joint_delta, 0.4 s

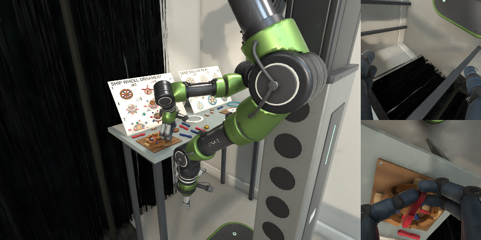R joints -57 10 79 -38 -102 -63, 375 99 839, 9 5 -99, -47 88 0, 1, tips 0 -11 129, 12 5 130, -12 9 131. L joints 2 -40 91 1 -43 -72, 177 138 708, 34 -60 -72, -17 71 -68, 126, tips 0 75 145, 12 -74 147, -12 -74 147. Torso joints 731. Base. Camera -269 586 1225, 71 -62 -35, -67 -74 -4

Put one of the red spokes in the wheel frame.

R564436606503454475499t500501500i500500500m500498499 L497500500499500503500 B500500500
